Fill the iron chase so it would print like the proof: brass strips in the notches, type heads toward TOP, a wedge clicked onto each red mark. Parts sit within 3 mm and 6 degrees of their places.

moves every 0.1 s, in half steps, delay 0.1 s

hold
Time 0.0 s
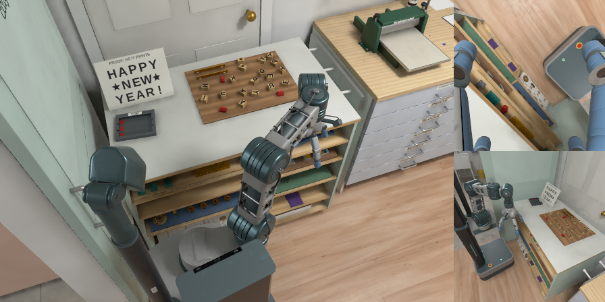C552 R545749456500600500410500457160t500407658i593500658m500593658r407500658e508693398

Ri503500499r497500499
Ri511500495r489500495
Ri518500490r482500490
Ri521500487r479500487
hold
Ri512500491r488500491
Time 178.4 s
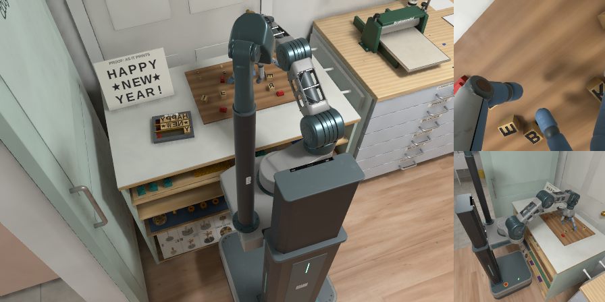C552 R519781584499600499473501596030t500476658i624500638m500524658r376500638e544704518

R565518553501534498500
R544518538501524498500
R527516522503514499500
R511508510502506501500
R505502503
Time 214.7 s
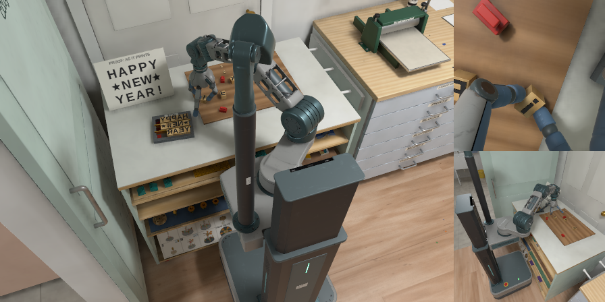C552 R455792562500600500403500525021t500481658i624500638m500521658r377500639e506704516

Rt500514492i493500506m500477486r507500506
Ri493500506
R500498500i493500505m500478488r507500505
R500492500i493500505r507500505
R500478500i493500505r507500505
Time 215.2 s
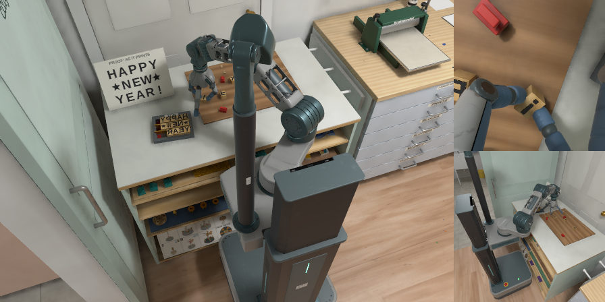C552 R455792562500600500403500525018t500482657i615500646m500519657r385500645e506704516

R500458500i493500505r507500505
R495454493500498500500i493500505r507500505
R485468481500494500500i493500504r507500504
R464480461500490500500
R442482437501486498500
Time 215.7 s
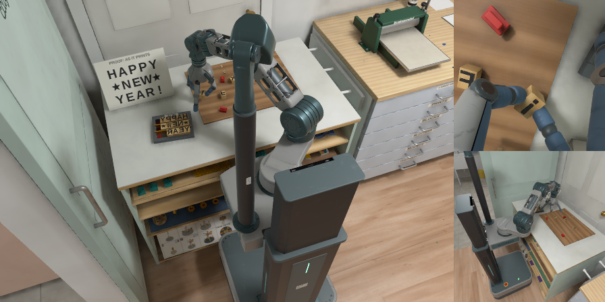C552 R453783560499600500403499522018t500482657i605500653m500519657r395500652e506700513

R425484417501480498500i497500502r504500502
R416490408498478499500i496500502r505500502e456498467
R415496407498478499500e457506465
R415498406500478500500i499500500r504500502e450510466
R415500406500478500500i499500500
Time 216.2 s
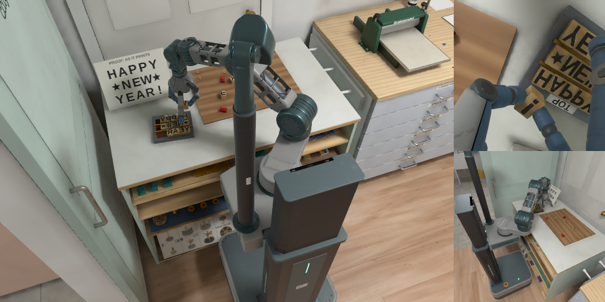C552 R433781537500600500400500504018t500482657i599500655m500519657r401500655e494700504

R416504408499476502500i498500501
R423512416499478502500
R437520430500484500500
R453522447500488500500
R470522467499492502500
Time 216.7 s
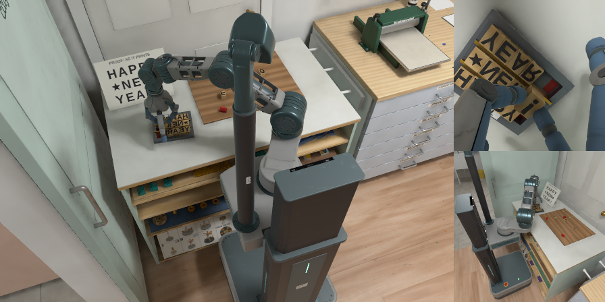C552 R413783516501600500401501486018t500482657i598500656m500519657r403500656e480703497

R484516483499496502500
R495506493
hold
hold
hold
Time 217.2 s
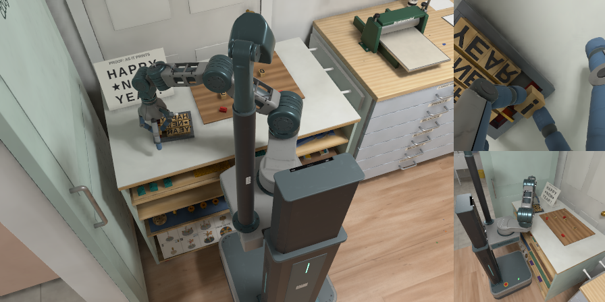C552 R410786512500600500401500484018t500482657i597500656m500519657r403500656e479704496

R501508498
R501516498500502500500
R501518498
R500516500
R499510502
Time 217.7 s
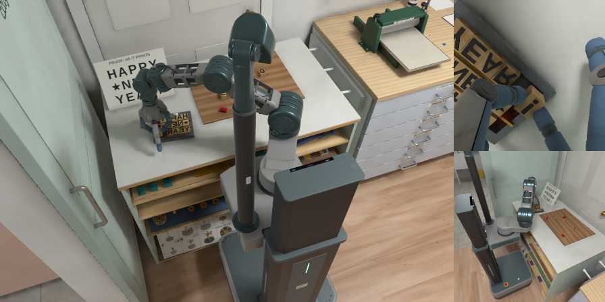C552 R410789512500600500401500484018t500482657i597500656m500519657r403500656e478705496

R500506504
R500506504
R500510500
R501510498
R501506498
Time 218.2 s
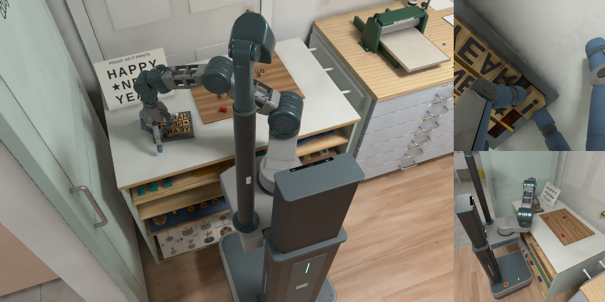C552 R410791512500600500401500484018t500482657i597500656m500519657r403500656e478706496

Rt500513494m500477487
hold
hold
R497498501502498492500t500507497m500488494
R495496502504498484500t500501500m500501500
